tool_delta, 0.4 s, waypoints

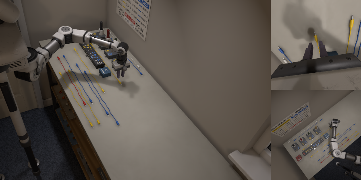R 16 1127 1302, 0 100 1, -87 1 -50, 21. Base. Camera 2047, 7 69 72, 99 -10 0

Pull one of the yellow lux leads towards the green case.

R501501557500500500501
